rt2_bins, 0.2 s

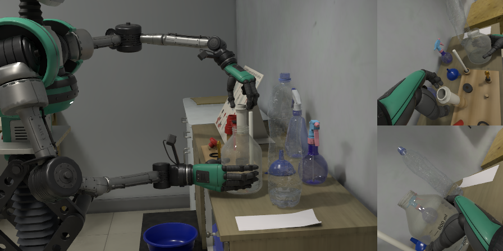R 565 -74 932, 87 50 0, 50 -87 1, 96, tips 15 -14 122, 21 110 121, 4 110 122, -12 109 121, -28 106 101. L 615 196 1055, 0 -1 -100, -71 71 -1, 52, tips 15 -14 125, 24 -80 126, 7 -80 126, -10 -40 66, -22 -39 59. Base. Camera 363 -1371 1331, 5 98 -21, 100 -6 -5

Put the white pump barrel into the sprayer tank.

0 128 128 128 128 128 128 6 128 128 128 128 128 128 128 128 128 128 128 128 128 128 128 128 128 128 128 128 128 148 128 123 128 128 133 128 127 133 128 128 128 128 128 128 128 128 128 128
